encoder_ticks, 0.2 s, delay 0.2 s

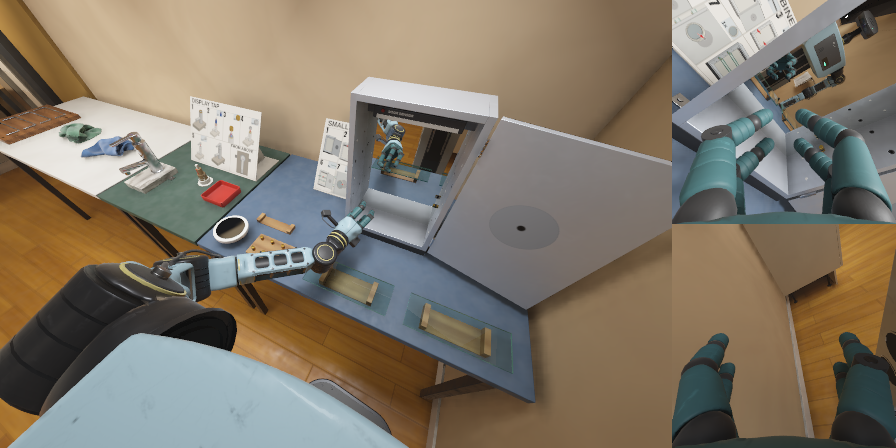R joints -9 5 -34 33 18 -87 -51, -76 -239 616, -89 -22 -40, -1 89 -46, 112, tips 19 -66 131, 19 66 131, -19 66 131, -19 -66 131. L joints 16 43 -50 97 118 38 77, 595 212 959, 100 -8 -6, 1 -52 85, 22, tips 19 19 131, 19 -19 131, -19 -19 131, -19 19 131. Torso joints 782. Base. Camera 119 39 1479, 56 33 -76, 50 -87 0
1942,2107,1659,2422,2257,1059,1465,112,19,-66,131,19,66,131,-19,66,131,-19,-66,131,2225,2536,1477,3154,3391,2482,2921,22,19,19,131,19,-19,131,-19,-19,131,-19,19,131,782,0,0,2048

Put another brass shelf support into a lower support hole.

1939,2109,1660,2430,2257,1055,1466,112,19,-66,131,19,66,131,-19,66,131,-19,-66,131,2082,2770,1462,3276,3307,2579,2894,23,19,19,131,19,-20,131,-19,-19,131,-19,19,131,782,0,0,2048
